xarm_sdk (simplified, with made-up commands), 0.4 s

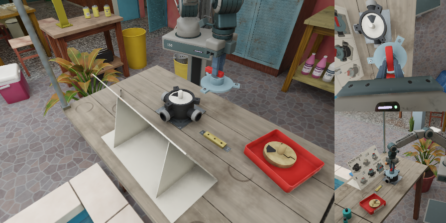R 573 400 226, 0 0 -100, -97 24 0, 18. Camera 1201 613 581, -63 -44 -65, -55 83 -3
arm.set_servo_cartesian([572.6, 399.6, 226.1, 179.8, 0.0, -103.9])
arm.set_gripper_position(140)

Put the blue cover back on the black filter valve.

arm.set_servo_cartesian([597.8, 306.2, 250.8, 179.7, -0.1, -103.9])
arm.set_gripper_position(0)
